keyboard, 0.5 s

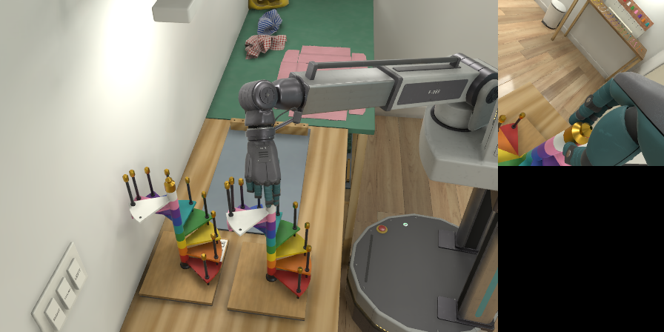R 18 819 805, 1 100 0, 6 0 -100, 22, tips 15 28 122, 24 62 123, 7 67 123, -9 32 79, -18 32 70. Base. Camera 1966, -3 67 74, 100 4 0

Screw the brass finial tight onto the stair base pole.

> s1 e14 x17 thumb 1 7 -1 index 0 -1 -1 middle 0 -3 -1 ring 0 -1 -5 little 1 -2 -6
